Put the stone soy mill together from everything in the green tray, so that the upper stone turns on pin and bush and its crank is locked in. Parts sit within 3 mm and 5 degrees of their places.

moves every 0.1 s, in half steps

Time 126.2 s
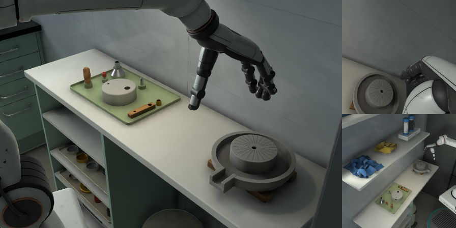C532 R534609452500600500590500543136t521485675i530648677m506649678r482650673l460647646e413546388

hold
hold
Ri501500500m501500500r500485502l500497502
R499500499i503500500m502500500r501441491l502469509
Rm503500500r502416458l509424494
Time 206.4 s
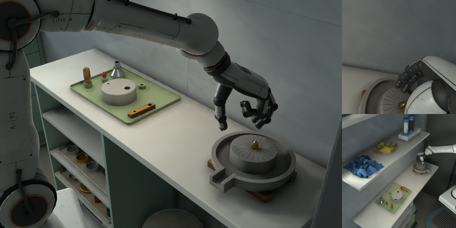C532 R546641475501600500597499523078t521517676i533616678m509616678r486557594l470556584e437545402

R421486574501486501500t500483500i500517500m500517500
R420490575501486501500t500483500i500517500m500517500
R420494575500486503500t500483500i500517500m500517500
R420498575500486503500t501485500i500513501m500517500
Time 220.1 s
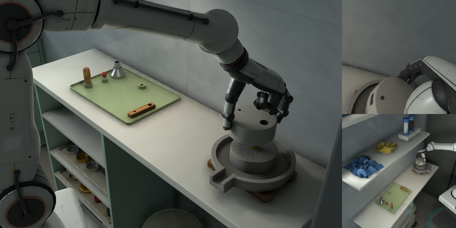C532 R555636467499600500594501535116t522500677i534636678m509637678r485561579l469559572e438545401

R522504477
R507506490
R499502499
hold
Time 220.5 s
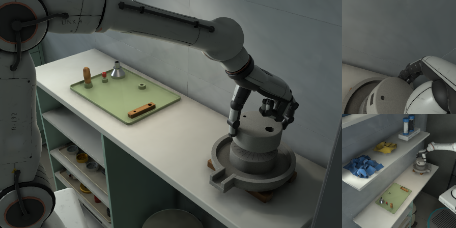C532 R557639465500600499594500535116t522500677i534636678m509637678r485561579l469559572e440546402

hold
hold
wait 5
R496490498
R494494497500502497500
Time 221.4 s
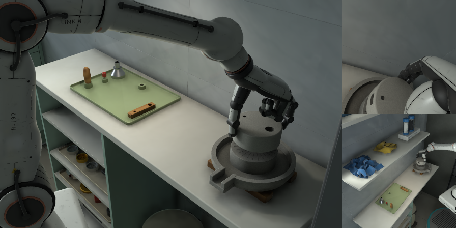C532 R557639465500600499594500535116t522500677i534636678m509637678r485561579l469559572e440546402

R493496496
R496498496
R497500497
R499502499
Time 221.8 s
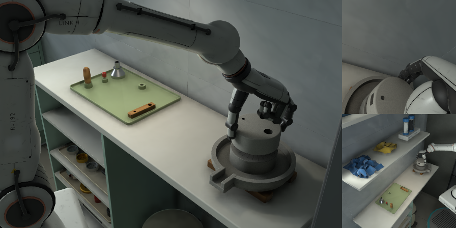C532 R556640465501600499594499534116t522500677i534636678m509637678r485561579l469559572e439545402

R499500499
R499500499
R499500499
R499500499
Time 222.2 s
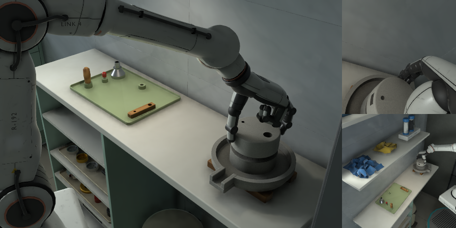C532 R556643465501600499594499534116t522499677i534636678m509637678r485561579l469559572e440546402

R499500499
R497502497
R497502497
R499500499
